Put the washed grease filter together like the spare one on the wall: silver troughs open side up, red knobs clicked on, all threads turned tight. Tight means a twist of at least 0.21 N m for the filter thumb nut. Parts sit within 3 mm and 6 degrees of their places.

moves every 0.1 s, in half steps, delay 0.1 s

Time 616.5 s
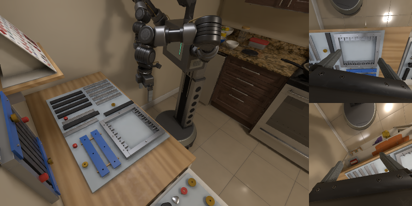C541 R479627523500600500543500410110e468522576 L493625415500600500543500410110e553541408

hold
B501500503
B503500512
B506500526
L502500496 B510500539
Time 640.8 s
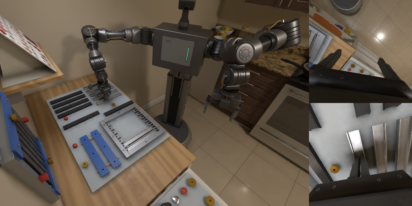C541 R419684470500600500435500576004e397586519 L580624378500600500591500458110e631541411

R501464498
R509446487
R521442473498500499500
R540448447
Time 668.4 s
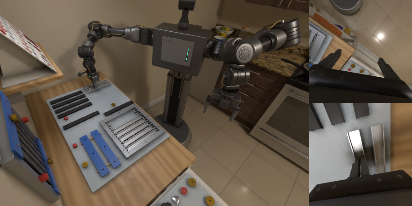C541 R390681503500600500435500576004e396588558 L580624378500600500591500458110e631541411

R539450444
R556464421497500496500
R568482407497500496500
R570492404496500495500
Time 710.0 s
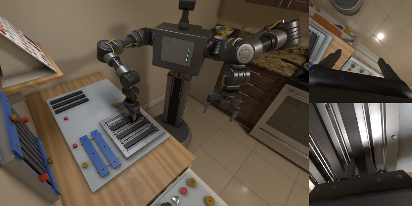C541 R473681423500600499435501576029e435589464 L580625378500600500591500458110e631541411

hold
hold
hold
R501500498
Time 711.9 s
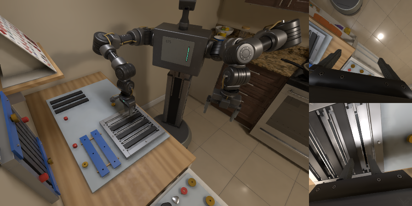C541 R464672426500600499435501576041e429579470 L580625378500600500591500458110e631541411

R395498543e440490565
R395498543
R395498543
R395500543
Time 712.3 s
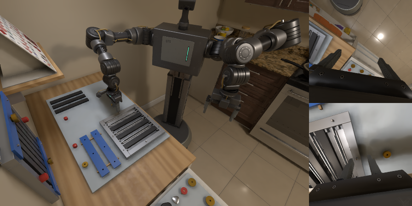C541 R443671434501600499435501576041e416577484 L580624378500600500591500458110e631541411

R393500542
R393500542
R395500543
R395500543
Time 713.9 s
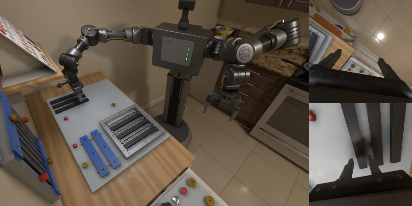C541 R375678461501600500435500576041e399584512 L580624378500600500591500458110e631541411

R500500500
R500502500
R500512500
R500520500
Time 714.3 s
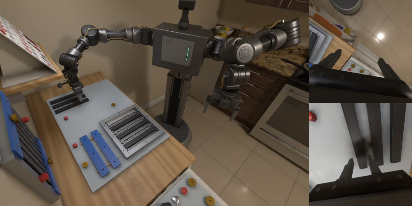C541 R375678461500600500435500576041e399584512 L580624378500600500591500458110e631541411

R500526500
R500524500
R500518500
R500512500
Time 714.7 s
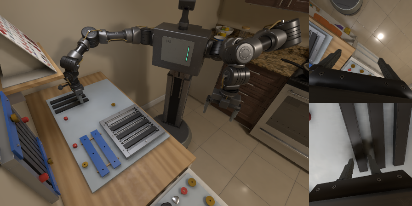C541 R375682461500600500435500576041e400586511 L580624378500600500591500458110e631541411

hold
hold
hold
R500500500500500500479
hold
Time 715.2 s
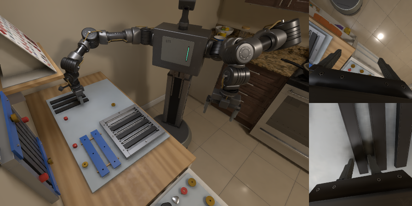C541 R375684461500600500435500576041e400587511 L580624378500600500591500458110e631541411

hold
hold
hold
hold
R502488501
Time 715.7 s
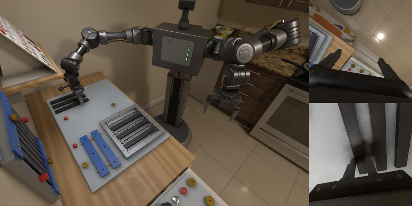C541 R375684461500600500435500576029e400587511 L580624378500600500591500458110e631541411

R502472501
R508452498
R521440491
R544440478
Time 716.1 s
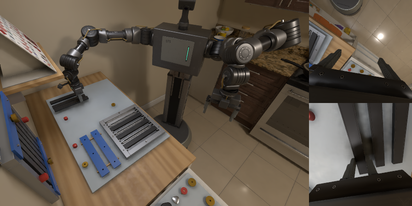C541 R376679461500600500435500576029e399585512 L580624378500600500591500458110e631541411

R572454464498500499500
R594470453497500496500
R603486449497500496500
R605496448497500496500e514492466
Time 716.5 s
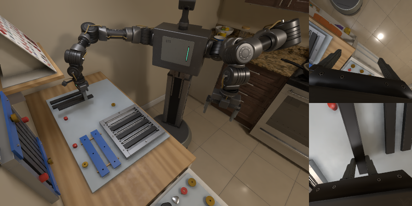C541 R391669453501600499435502576029e400579512 L580624378500600500591500458110e631541411

R605500450497500496500
R607498449496500495500
R608498447496500495500
R607500449
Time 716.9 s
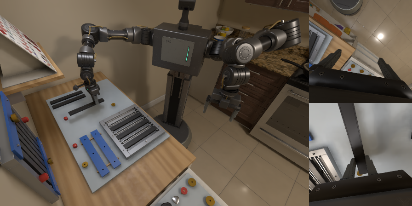C541 R413669443504600497435505576029e403579503 L580624378500600500591500458110e631541411

R605500448497500496500
R607500449497500496500
R608498447496500495500e540500438
R605498448e547496434
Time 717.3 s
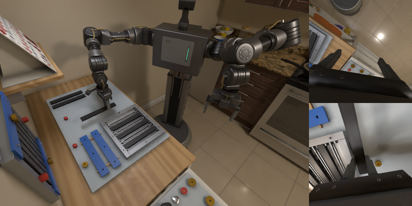C541 R434669433506600495435508576029e410580492 L580624378500600500591500458110e631541411

R605498448496500495500
R605500448
R605500448497500496500
R605498448495500497500
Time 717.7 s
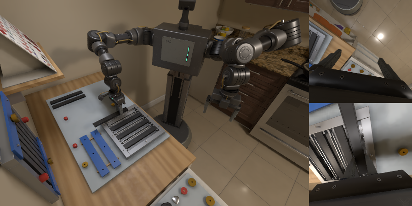C541 R456669422508599493435511576029e420581479 L580624378500600500591500458110e631541411

R605498450495500497500
R607500449496500495500
R607502449e579502443
R598508453497500496500
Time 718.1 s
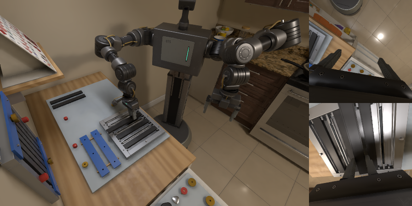C541 R475669413511599491436514575029e433583466 L580624378500600500591500458110e631541411

R586514458496500498500
R562522470
R535526482
R512522495498500499500
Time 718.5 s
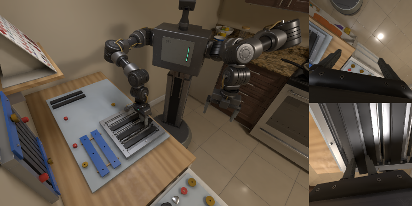C541 R494672404512599490436516575029e448585457 L580625378500600500591500458110e631541411

R503512499
hold
hold
hold
R499506502
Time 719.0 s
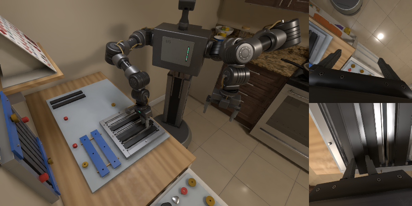C541 R494675403513599489436517575029e449588456 L580624378500600500591500458110e631541411

R497510501500498500500
R496512500
R495508497
R499508497498500504500
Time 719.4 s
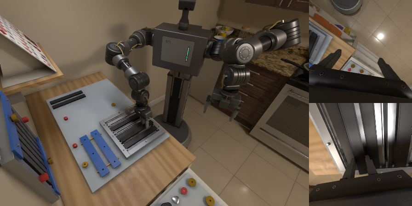C541 R494676403513599489435517575029e449589456 L580624378500600500591500458110e631541411

R500508500497500505500
R501508503
R498506504
R498506504508500507500
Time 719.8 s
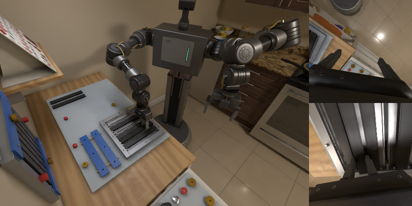C541 R494678403511599488435516574029e450589456 L580625378500600500591500458110e631541411

R499506502516500513500
R503506499518500517500
R503504499515500515500
R503500499507500508500
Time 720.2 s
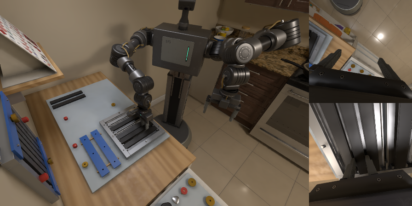C541 R494680403504600497434505575029e458589453 L580624378500600500591500458110e631541411

hold
hold
R497500501500500500500
R500500500
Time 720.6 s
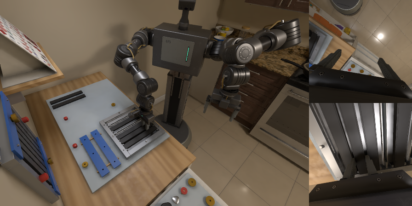C541 R494680403500600500434500575029e463589451 L580624378500600500591500458110e631541411

hold
hold
hold
R500500500500500500512
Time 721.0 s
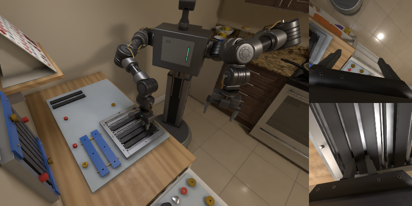C541 R494680403500600500434500575029e463589451 L580625378500600500591500458110e631541411

hold
R500500500
hold
hold
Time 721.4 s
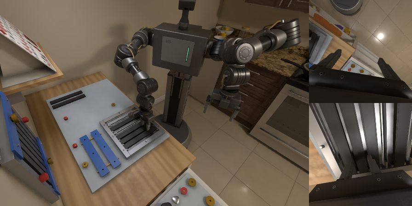C541 R494680403500600500434500575041e463589451 L580624378500600500591500458110e631541411

hold
R500492500
R500476500
R491464504e488460505
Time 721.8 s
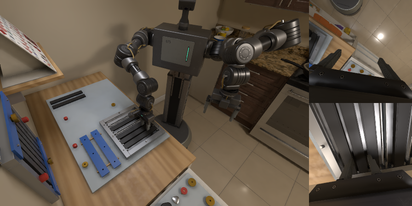C541 R494679403500600500434500575041e463589451 L580625378500600500591500458110e631541411

R476464514e474456511
R451470528e447460522
R425480541
R407490550
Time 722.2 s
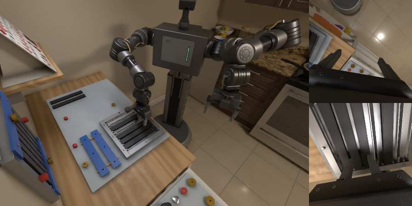C541 R488672407500600500434500575041e458581453 L581625378500600500591500458110e631541411

R398496554
R394498557
R396498557
R396500557
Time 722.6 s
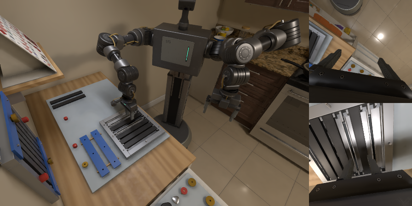C541 R467671418500600500434500576041e438579463 L580624378500600500591500458110e631541411

R396500557
R394500557e428488570
R396500557
R397500556
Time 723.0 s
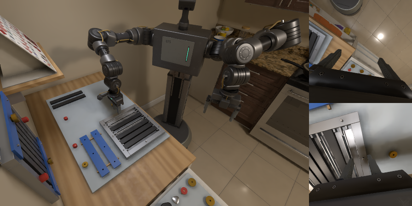C541 R446671429500600500434500575041e422577477 L580624378500600500591500458110e631541411

R396500557
R396500557
R397500556
R397500556
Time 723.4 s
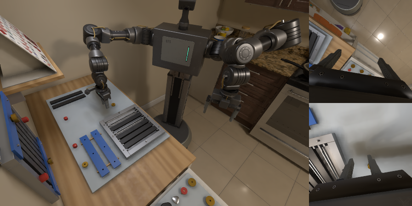C541 R425671441500600500434500575041e410577492 L580625378500600500591500458110e631541411

R394500557
R396500557
R396498557
R397498556
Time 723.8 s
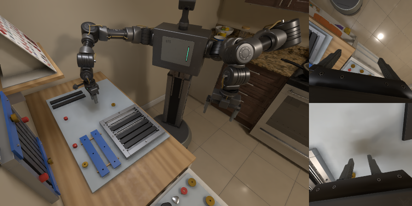C541 R403671452500600500434500575041e402578506 L580624378500600500591500458110e631541411

R394500557
R396502557500502500500
R396502557
R403508552
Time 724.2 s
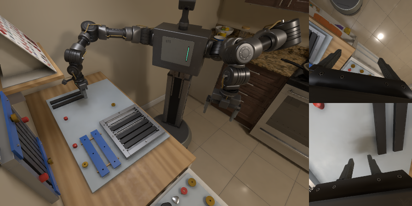C541 R382671463501600500435501576041e399579517 L580624378500600500591500458110e631541411

R413516546
R436524534
R465528518
R487524507e498524499
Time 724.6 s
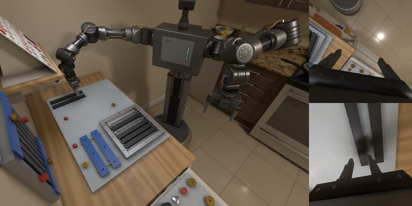C541 R366675472501600500435501576041e397582520 L580624378500600500591500458110e631541411

hold
hold
R500500500
R500500500
R500502500
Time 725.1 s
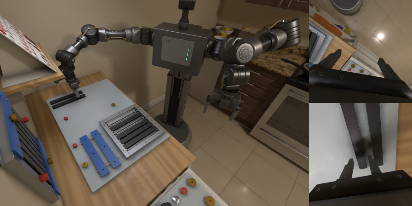C541 R366677472500600500435500576041e397585520 L580624378500600500591500458110e631541411

R500510500
R500520500
R502526501
R501526498
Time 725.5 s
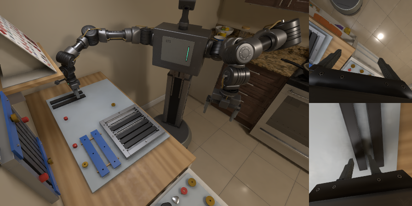C541 R365680472500600500435500576041e397586519 L580624378500600500591500458110e631541411

R501520498
R500510500
hold
R502500501
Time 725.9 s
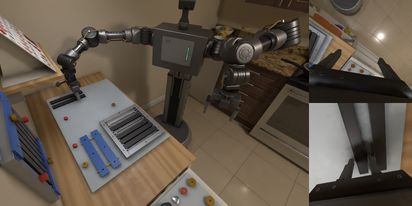C541 R366684472500600500435500576041e397589518 L580624378500600500591500458110e631541411

R502500501500500500479
hold
hold
R500500500
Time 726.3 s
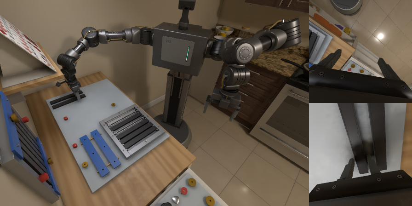C541 R366684472500600500435500576039e397589519 L580624378500600500591500458110e631541411

hold
hold
R500498500
R500482500
R503464499
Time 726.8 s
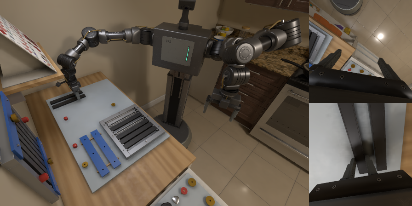C541 R366683472500600500435500576029e397589518 L580624378500600500591500458110e631541411

R513446493
R530438487
R555444473498500499500
R579460463497500496500
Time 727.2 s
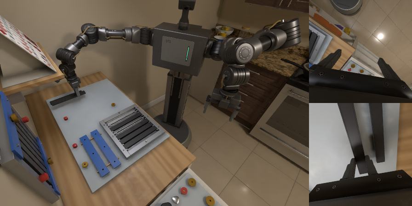C541 R368674471500600500435500576029e397583521 L580624378500600500591500458110e631541411

R595480456497500496500
R604490451497500496500
R605498450497500496500e507494474
R606498451497500496500e510496465
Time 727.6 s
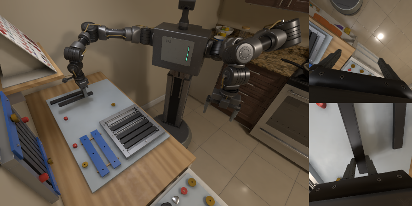C541 R389669461502600498435503576029e397581520 L580624378500600500591500458110e631541411

R606498451497500496500e511496463
R604500451496500495500e513500459
R604500451e516498454
R604500451496500495500
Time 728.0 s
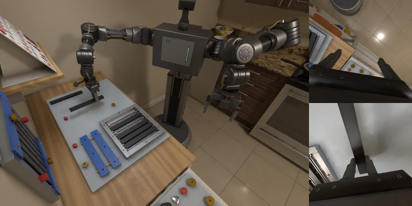C541 R410669451504600496435506576029e400580513 L580624378500600500591500458110e631541411

R604498451
R604498451497500496500
R605498450497498496500
R604500451496498495500
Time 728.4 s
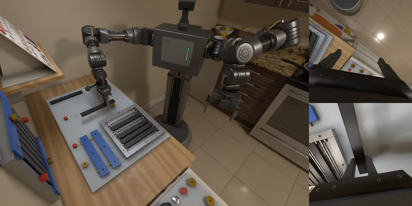C541 R431669442507600494436509576029e405581501 L580624378500600500591500458110e631541411

R604500451496500495500e541498433
R605500452e544502431
R604498451497500496500e551500430
R604500451497500496500
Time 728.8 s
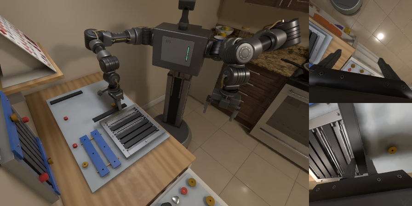C541 R453669432509599492436512576029e413581487 L580624378500600500591500458110e631541411

R602500451495500497500
R602502451495500497500
R589512457
R574518465497500496500
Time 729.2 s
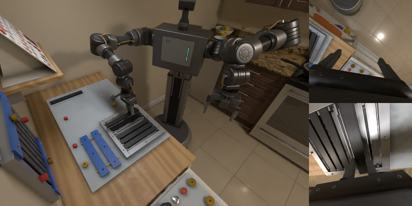C541 R471669423511599490436515575029e425583473 L580624378500600500591500458110e631541411

R545526479
R521526491
R505518498
hold
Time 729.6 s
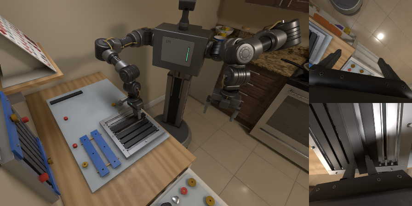C541 R482674418513599489436516575029e432587467 L580625378500600500591500458110e631541411

hold
hold
hold
hold
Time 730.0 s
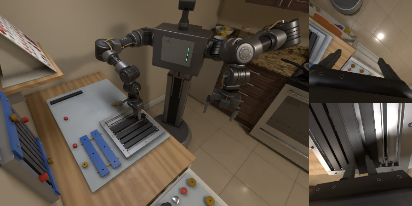C541 R482675418513599489436517575029e432588467 L580624378500600500591500458110e631541411

hold
R499498502
R499498502
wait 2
R500506500
R500510500
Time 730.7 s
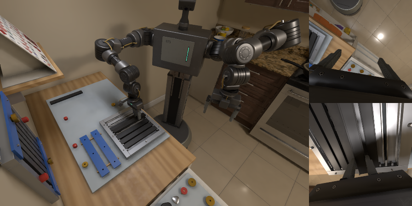C541 R482675418513599489436517575029e432588467 L580624378500600500591500458110e631541411

R498510499
R496506498499500502500
R498508499498500504500
R500510500497500505500
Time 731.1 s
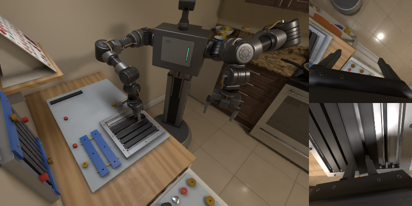C541 R481677418512599489436516575029e432589467 L580624378500600500591500458110e631541411

R499510502
R498506504
R498506504508500507500
R502506501516500513500
